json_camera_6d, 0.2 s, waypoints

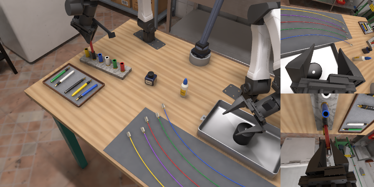R -233 -245 1082, -39 50 77, -32 71 -63, 18. L 300 96 762, -79 53 31, -38 -82 42, 75. Camera 766, -3 -66 -75
{"right": {"position": [-0.233, -0.245, 1.082], "rotation": [0.864, 0.490, 0.113, -0.322, 0.711, -0.626], "gripper": 0.018}, "left": {"position": [0.300, 0.096, 0.762], "rotation": [-0.481, -0.214, -0.850, -0.382, -0.822, 0.423], "gripper": 0.075}}

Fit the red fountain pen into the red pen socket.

{"right": {"position": [-0.234, -0.248, 1.078], "rotation": [0.864, 0.491, 0.112, -0.323, 0.711, -0.625], "gripper": 0.006}, "left": {"position": [0.300, 0.096, 0.762], "rotation": [-0.481, -0.214, -0.850, -0.382, -0.822, 0.423], "gripper": 0.075}}
